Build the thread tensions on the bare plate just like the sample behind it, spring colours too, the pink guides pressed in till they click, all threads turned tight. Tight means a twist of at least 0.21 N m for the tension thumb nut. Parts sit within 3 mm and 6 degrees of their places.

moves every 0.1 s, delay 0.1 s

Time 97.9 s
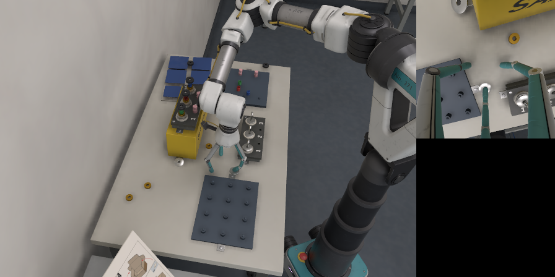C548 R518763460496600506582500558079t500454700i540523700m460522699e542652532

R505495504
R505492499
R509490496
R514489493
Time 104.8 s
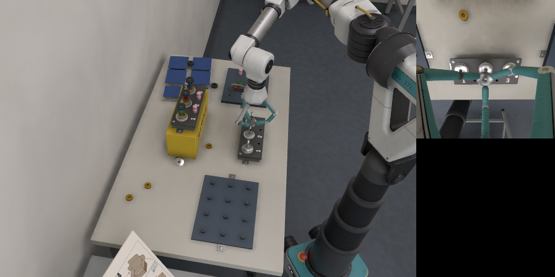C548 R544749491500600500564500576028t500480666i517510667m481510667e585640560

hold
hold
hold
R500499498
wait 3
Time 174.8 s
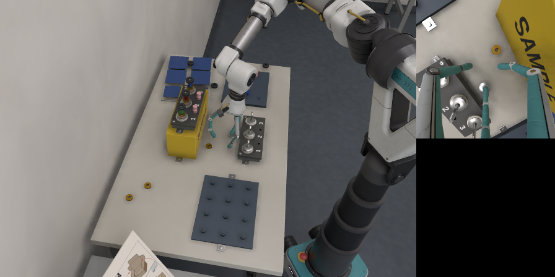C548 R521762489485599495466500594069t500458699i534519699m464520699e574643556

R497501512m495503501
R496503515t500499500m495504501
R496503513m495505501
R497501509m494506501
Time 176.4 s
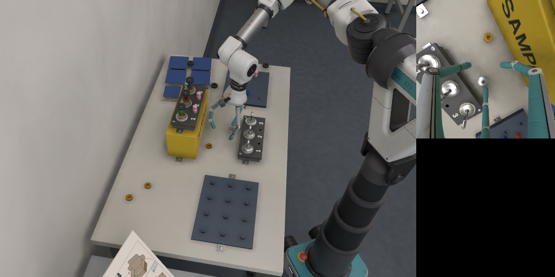C548 R522759498485599494466500594080t500454700i540523700m460523699e582639559

Rt500503500i497499500m502499500
Rt500508488i493496488m507496489
Rt500512477i490494477m510494479
Rt500512471i490494471m510494472
Rt500511481i491495480m509495480
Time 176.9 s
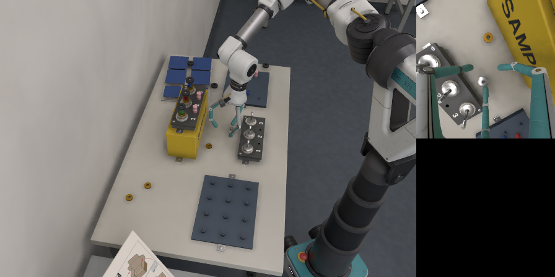C548 R522759498485599494466500594056t500465681i529517682m470517683e582639559

Rt500505498i495497498m506497497
Rt500500498i501500498m500500497
Rt500501498i499500498m501499498
Rt500501496i500500496m500500496
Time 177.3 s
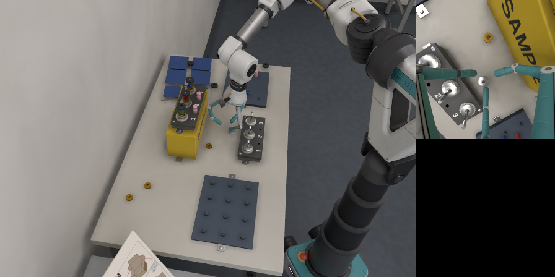C548 R522759498485599494466500594043t500472670i524514670m476514670e582639559

Rt500502499i498499499m501499499
R502500500501500499500
R506502504502498496500
R510506508504496492500
R512511512505494489500
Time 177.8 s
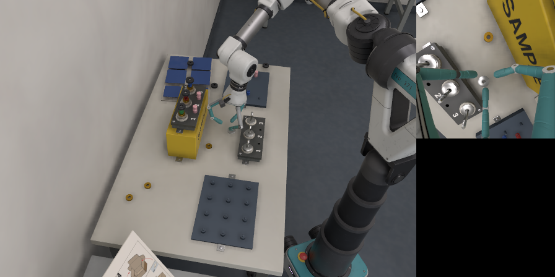C548 R523759499487599495465500594040t500474667i522513668m477513668e581640559

R512514513505494488500
R510512509503496491500
hold
hold
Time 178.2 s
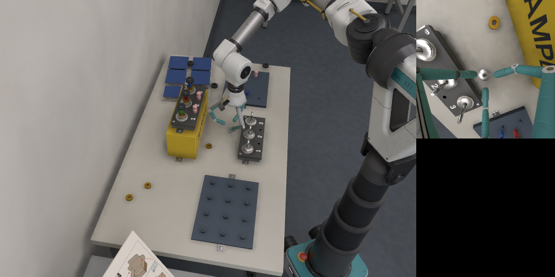C548 R527764503499600499460500592040t500474667i522513668m477513668e578641558

hold
hold
hold
R501505499
R501512499
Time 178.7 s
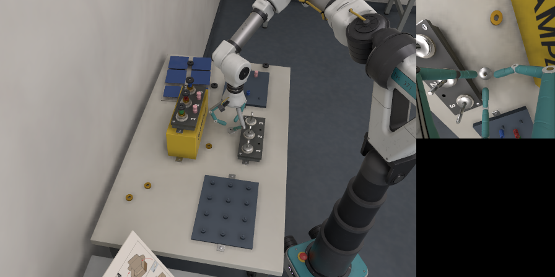C548 R527764503500600500459500591040t500474667i522513668m477513668e577641558

R501518499
R500519500
R501516500
R501512500
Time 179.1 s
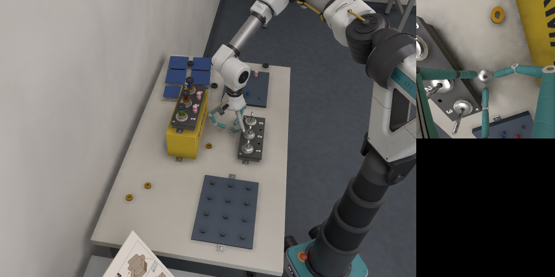C548 R527770503500600500460500591040t500474667i522513668m477513668e575643556

hold
hold
R502500499
hold
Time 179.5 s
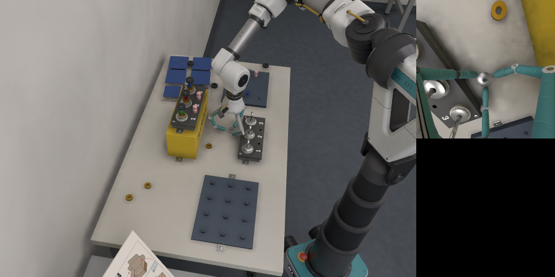C548 R527772503500600500459500591039t500474667i522513668m477513668e574644556

hold
Rt500502501i497498500m503499500
Rt500504501i496497500m505498500
Rt500504501i496497500m504498500
R501500500t500505500i496498500m504497500
Rt500505500i495498500m504497500
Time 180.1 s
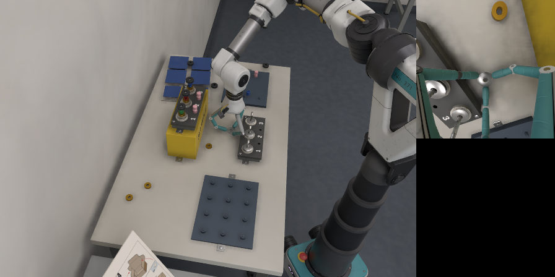C548 R527772503500600500459500591029t500480667i518510668m482511668e574644556

Rt500501500i499500499m501499499
Rt500502499i496498498m504498498
Rt500503498i495497497m505497497
R501499500
R502493500
R503483500500502500500
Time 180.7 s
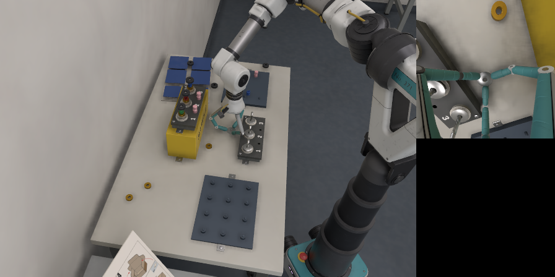C548 R527772503500600500459500591027t500481666i517509667m482510667e574644556

R508467501500510500500
R514452502500521500500e532484513
R523444504500536500500e543482515
R531444506500548500500
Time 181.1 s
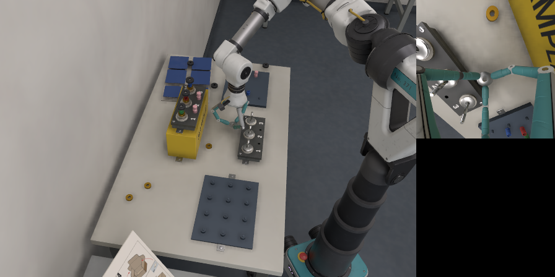C548 R530760504500600500477500597027t500481667i517509667m482510667e582639559

R537455508500558500500
R540470508500562499500
R537485508500558499500e539489506
R531496506500550499500
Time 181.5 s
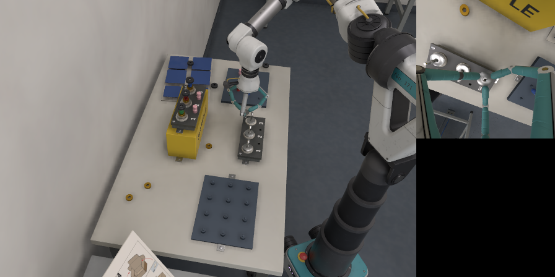C548 R542748507500600500539500592027t500481667i517509667m482510667e597634563

R520500504500533499500
hold
R504500500
hold
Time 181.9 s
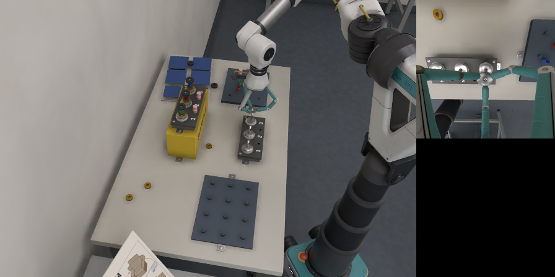C548 R547749508500600500564500577027t500481667i517509667m482510667e602633563

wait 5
R500499499
hold
hold
R501503500
R501507502
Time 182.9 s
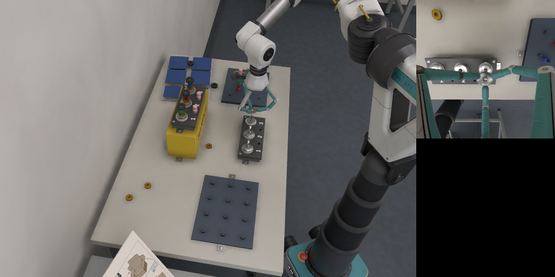C548 R547749508500600500564500577027t500481667i517509667m482510667e601633563

R501511502
R501513501
R501519500
R501525499
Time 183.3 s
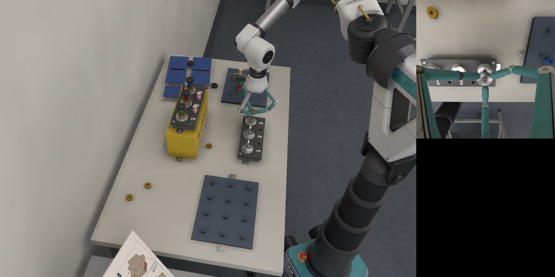C548 R547753509501600500564500577027t500481667i517509667m482510667e599633563

R501526499
R501523499
R501514499
R501507499500501501500
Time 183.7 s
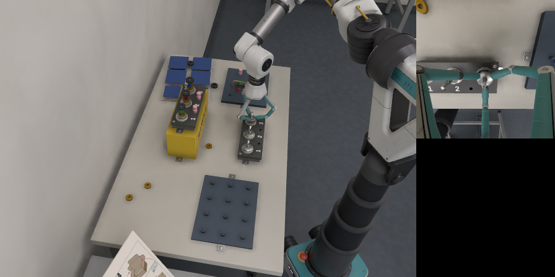C548 R547761509501600500564500577027t500481667i517509667m482510667e594635562

hold
hold
hold
hold
Rt500502499i498499499m502499499
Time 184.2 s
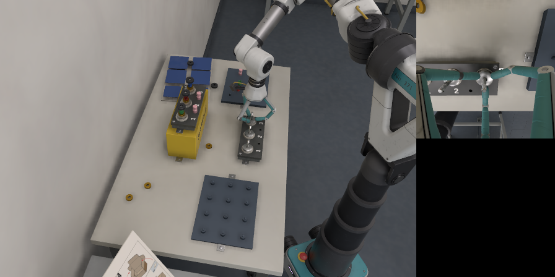C548 R547762509500600500564500576027t500481667i517509667m482510667e594635562

Rt500500501i499500500m501500500
Rt500499500i501500500m499500500
Rt500498500i502501500m498501500
Rt500497500i503502500m497502500
Rt500496500i503502500m497502500
hold
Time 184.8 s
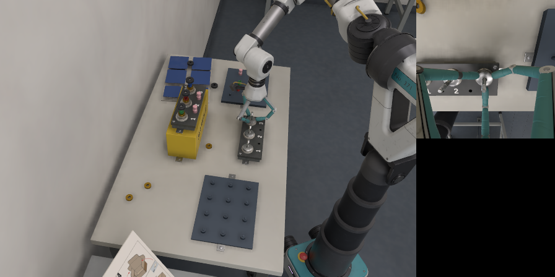C548 R547762509500600500564500576034t500477667i520511667m479512667e594635562

Ri502501500
R500491498
R499477496i501501500
R493466488t500499500
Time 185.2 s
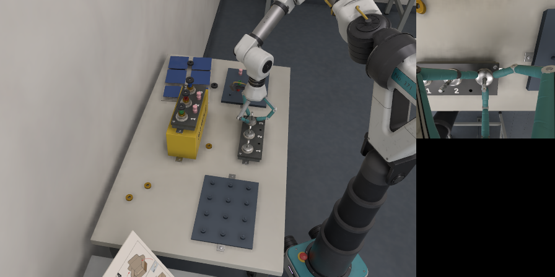C548 R546760509500600500564500576037t500476667i522512667m478512667e595635562

R485462476t500499500
R474465463t500500501
R464471453
R458477448499500500500
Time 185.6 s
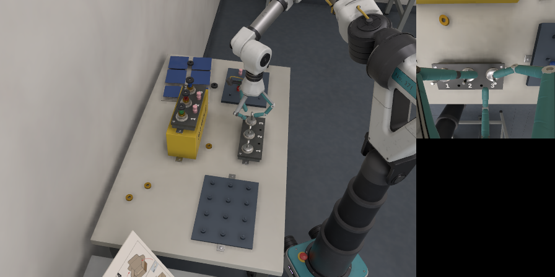C548 R538748498500600500564500576037t500475668i522512667m478512667e590636561

R455480446499500501500
R454481446
R453481447
R451480449499500501500
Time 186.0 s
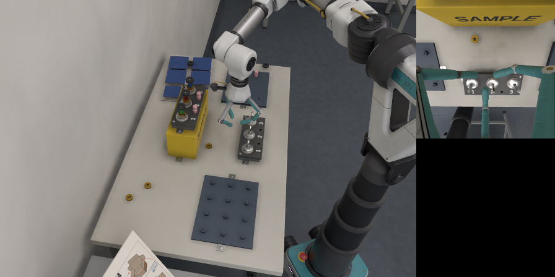C548 R522742481499600499564502576037t500475668i522512667m478512667e571643555

R450480450e447509470
R449481452
R448481454499500502500
R446484455
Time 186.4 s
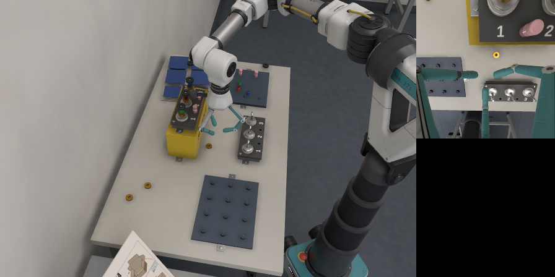C548 R508737468499600498564503576037t500475668i522512667m478512667e553646544

R445489457499500502500
R444499459
R445512461
R446524464499500501500
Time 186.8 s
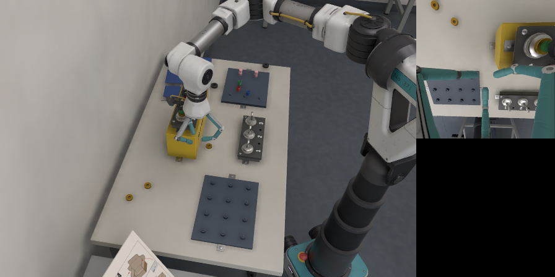C548 R489736455498600497564504576037t500475668i522512667m478512667e539648530

R448532466e470516456
R448536469498500502500e472517454
R447537471
R447538472
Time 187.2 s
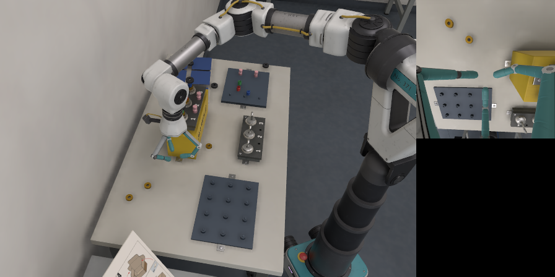C548 R470749444498600495564505576037t500475668i522512667m478512667e529654515

R446538474499500503500
R452538477
R462536482
R476529489
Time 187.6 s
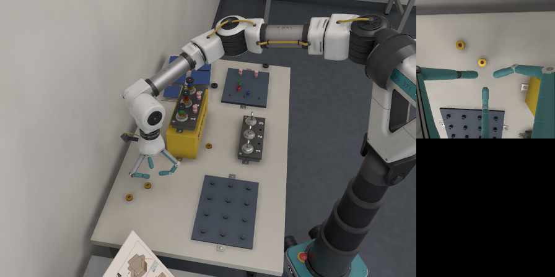C548 R456759437497600495564506576037t500475668i522512667m478512667e523661498

R488518495
hold
hold
hold
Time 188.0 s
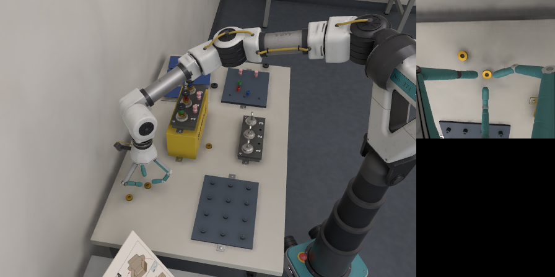C548 R452764436496600495564507576037t500475668i522512667m478512667e522664493

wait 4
R502498500
hold
hold
hold
R502508500
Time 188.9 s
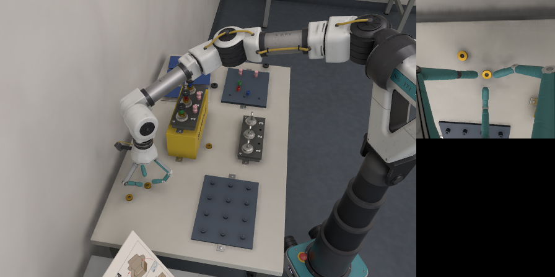C548 R452764436496600495564507576037t500475668i522512667m478512667e522664494

R502517500t500503499i497498499m503499499
R502523500t500502500i498499500m502500500
R502520499t500501500
R501512499t500504499i496498499m504498499
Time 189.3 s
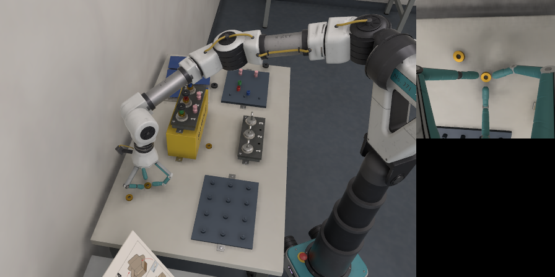C548 R453771436496600495564507576033t500477667i520511667m480512667e523667492

R502506500t500501500i499500500m500499500
Rt500503499i497498499m503498499
Rt500499501i501500501m500500501
hold
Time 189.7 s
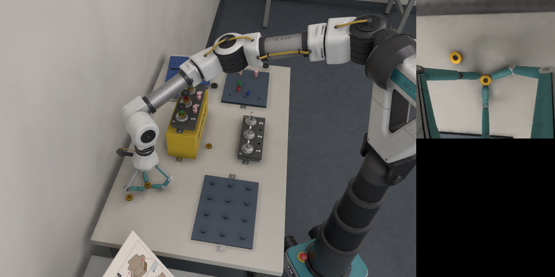C548 R453772436496600495564507576028t500479668i518510667m483510667e523668491

Ri501501501
Rt500505500i496498501m504498501
hold
Rt500505500
Rt500501500i499500500m501500500
Rt500503498i496498498m504498498
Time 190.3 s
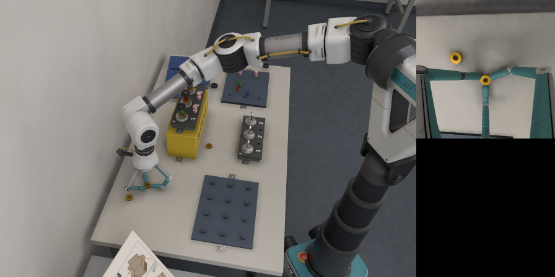C548 R453772436496600495564507576021t500484668i515508668m485509668e523668491

Rt500506496i493496496m507496496
Rt500507495i491495495m509495495
Ri492495496m508495496
R502495499t500505498
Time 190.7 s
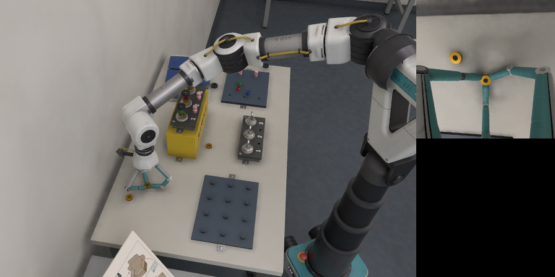C548 R453772436496600495564507576018t500486666i514508667m486509667e523668491

R502488499
R508479502t500503500
R519468507i491498496
R533462514499500501500
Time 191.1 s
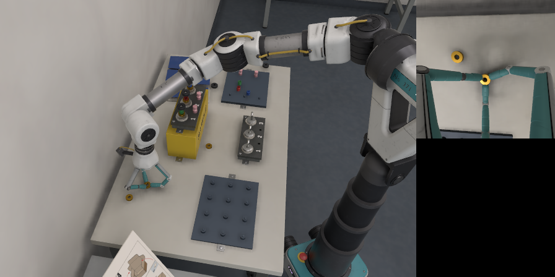C548 R454767437495600495564507576017t500486666i514506667m487507667e523665495

R545460518
R553461522498500501500
R557461523
R559461523498500500500
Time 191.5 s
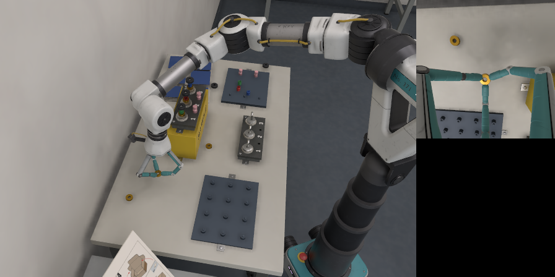C548 R467757442493600493564509576017t500486666i513507667m487507667e529658514

R559461523
R559462523499500500500
R559463524499500500500
R561470524499500500500
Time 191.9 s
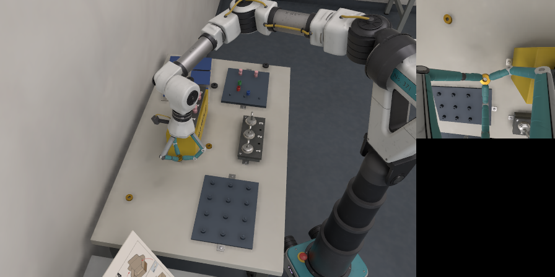C548 R485745450492599492564511576017t500486666i513507667m487507667e539651530

R563481525498500500500m508497495
R565493526498500500500
R566503527498500501500
R567508527
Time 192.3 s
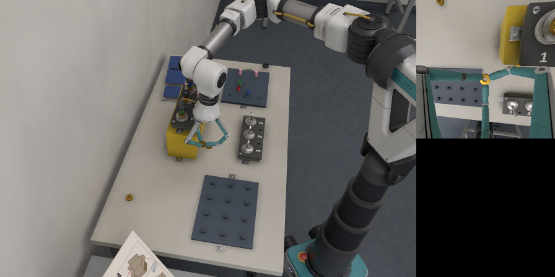C548 R504740458491599490564514576017t500486666i514507667m487507666e553648543

R567509527498500501500
R567510527
R566510527i491498495m508497496
R559512523499500500500
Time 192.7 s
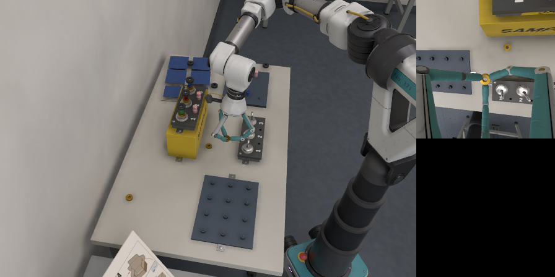C548 R525743466489599488564516575017t500486666i514507667m487507666e569644554

R547516517
R531517510499499500500
R517512505
hold
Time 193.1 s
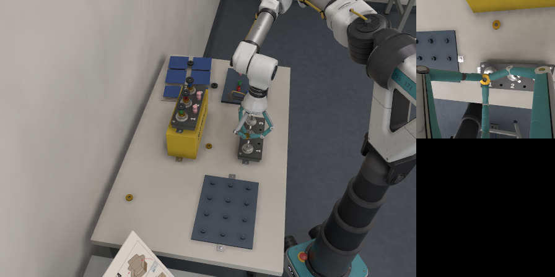C548 R539748472489598487563517576017t500486666i513507666m487507666e577641557

hold
R502499499
hold
hold
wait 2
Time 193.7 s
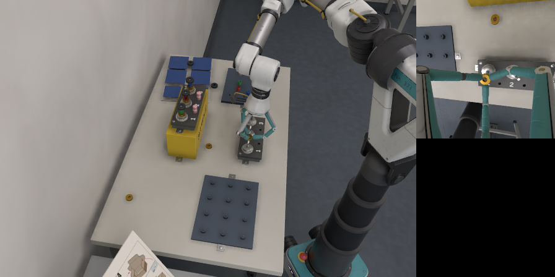C548 R540749472489599487563517576017t500486666i513507666m487507666e577641557

R500499498t500503499i490498495m509497496
hold
hold
hold
hold
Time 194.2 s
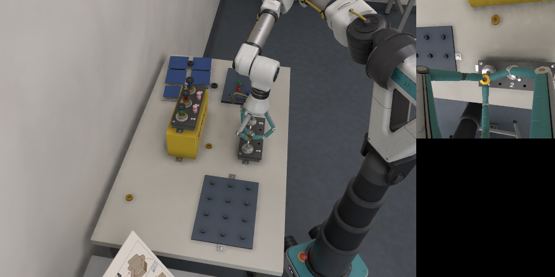C548 R540749472489599487563517576017t500486667i513508666m487507666e577641557

R503503500
R504507500
R504511500
R502512500
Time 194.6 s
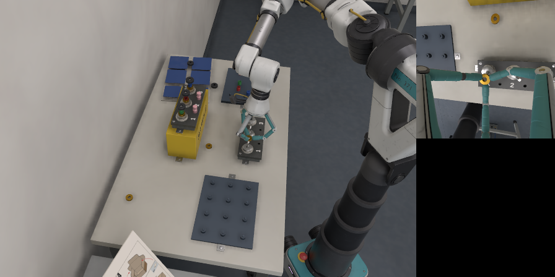C548 R540751472489599487563517576017t500486667i513508666m487507666e576642557

R501517499
R502522499
R502523499
R502520499
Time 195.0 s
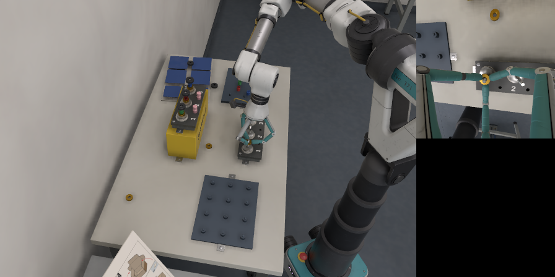C548 R540757472489599487563517576017t500486667i513508666m487508666e573644556

R501513499
R502506499
hold
Ri492496496m509498496
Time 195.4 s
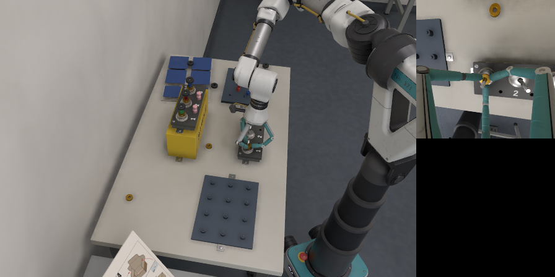C548 R540760472489598486563517576017t500486666i513508666m487508666e572645555

hold
hold
Rt500501499i496498498m504498498
Rt500500501i499500500m500499500
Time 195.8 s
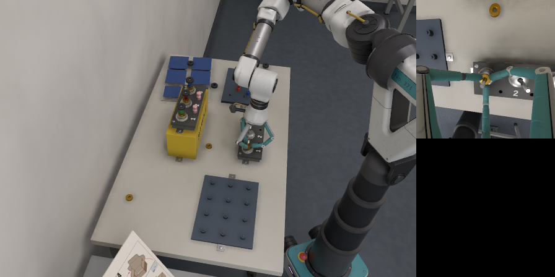C548 R540760472489598486563517576017t500486666i513508666m487508667e572645555

Rt500499500i501501500m499500500
Rt500498500m498501500
Rt500497500i502501500m498501500
Rt500496501i502501500m498502500
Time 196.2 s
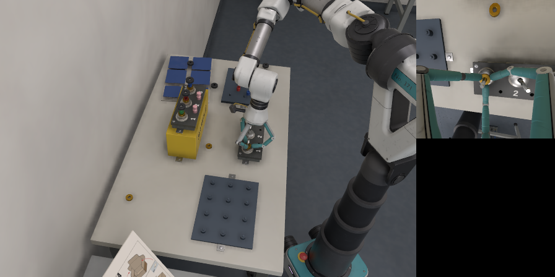C548 R540761472489598486563517576021t500484666i514509666m485509667e572645555

Rt500489501i508504500m493504500
Rt500488501i507504500m493504500
Rt500493501i506503501
Rt500499501m498501501
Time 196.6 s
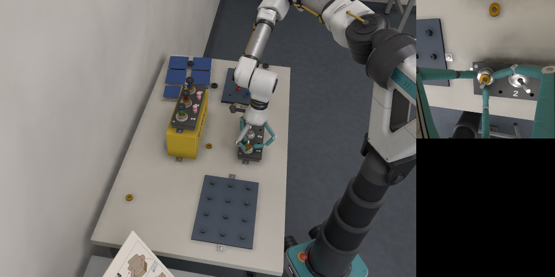C548 R540761472489599487563517576040t500472667i522513667m478513667e572645555

R500491499500503500500i501500501
R498477499500506499500t500501500
R492467498499518497500
R483465496499535494500
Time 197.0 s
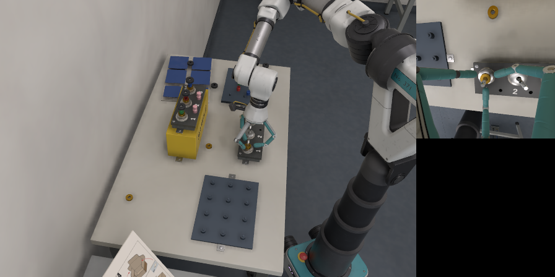C548 R539756472489599487568517572040t500473668i523513667m478513668e573643556

R475474495498551492500
R469486494498560490500
R468497494499564490500
R468504494500565491500e472510486
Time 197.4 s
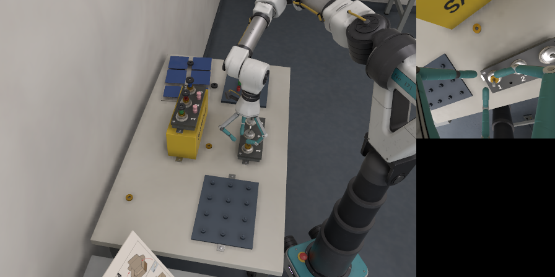C548 R530750471493599491597509521040t500473668i523513667m478513668e569645554

R468507494501566492500e470508483
R468507495501566493500
R468508495502566494500
R468508495502566494500
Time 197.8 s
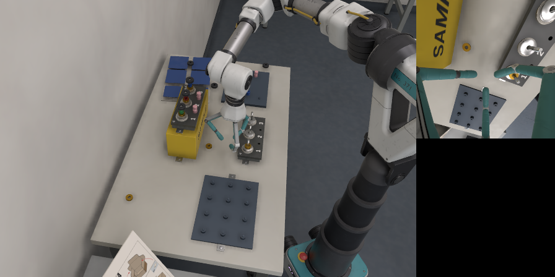C548 R520753470497600496587501451040t500473668i523513667m478513668e559648548

R470511495502562495500
R474515495503554497500
R482515497502539498500
R490510498502523499500
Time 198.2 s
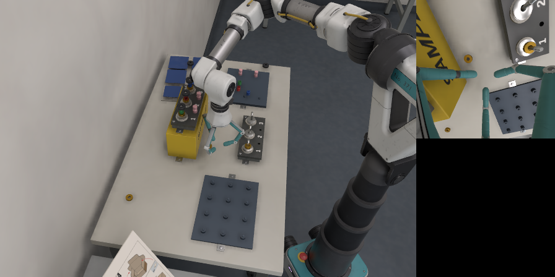C548 R511757469500600499543499410040t500473668i523513667m478513668e552652542

hold
R500500499
hold
hold
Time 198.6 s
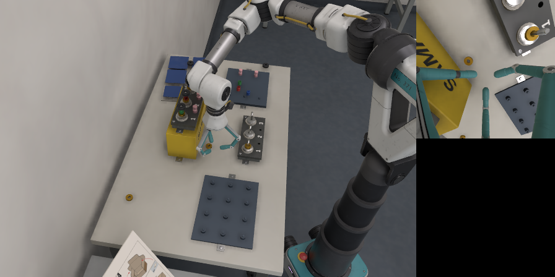C548 R510758469500600500534500406040t500473668i523513667m478513668e551653541

Rt500498500i502501500m497501500
Rt500492511i507504511m492504511
Rt500487526i512507526m488507526
Rt500484528i514508529m487508529
Rt500491517m492505518
